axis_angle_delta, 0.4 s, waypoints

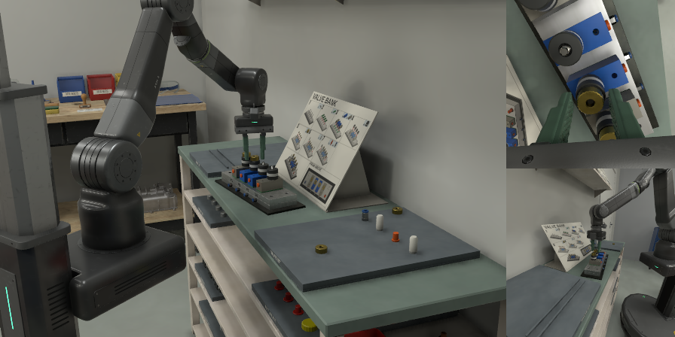R 599 -9 112, -1 0 -100, -69 72 0, 36. Base. Camera -715 -1007 548, 76 58 -28, 60 -80 -3

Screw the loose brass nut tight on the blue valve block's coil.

position: 0.0 0.0 0.0; rotation: 0.01 0.00 1.00 50.9
base: 0.0 0.0 0.0
